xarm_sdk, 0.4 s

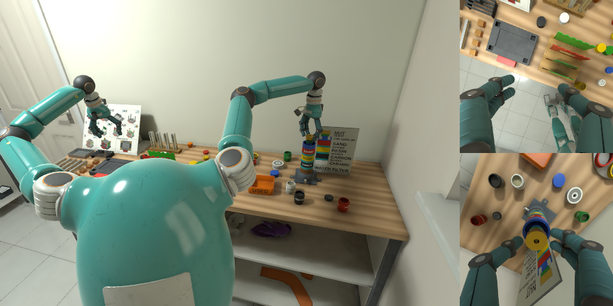R 378 -619 231, 0 -1 -100, 98 19 0, 43, tips 0 -30 145, 12 30 147, -12 30 147. L 546 244 284, 25 -5 -97, -16 -99 1, 70, tips 0 44 145, 12 -43 146, -12 -43 146. Base. Camera -529 -148 708, 87 -11 -49, -16 -99 -6
right.set_servo_cartesian([378.0, -619.2, 231.1, 179.9, 0.6, 101.1])
right.set_gripper_position(289)
right.move_thumb(0.0, -30.2, 145.1)
right.move_index(11.5, 29.9, 146.8)
right.move_middle(-11.5, 29.6, 146.9)
left.set_servo_cartesian([545.6, 244.5, 283.5, 179.6, -14.8, -9.2])
left.set_gripper_position(470)
left.move_thumb(0.0, 44.0, 145.5)
left.move_index(11.5, -42.6, 146.4)
left.move_middle(-11.5, -42.8, 146.3)
base.move(0.0, 0.0, 0.0)

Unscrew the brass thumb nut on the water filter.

right.set_servo_cartesian([377.8, -617.5, 231.0, 179.8, 0.4, 51.8])
right.move_thumb(0.0, -29.7, 145.0)
right.move_index(11.5, 30.1, 146.7)
right.move_middle(-11.5, 29.7, 146.8)
left.set_servo_cartesian([545.6, 244.6, 283.7, 179.6, -14.8, -9.2])
left.set_gripper_position(473)
left.move_thumb(0.0, 43.7, 145.6)
left.move_index(11.5, -42.1, 146.4)
left.move_middle(-11.5, -42.3, 146.4)
base.move(0.0, -0.1, 0.0)
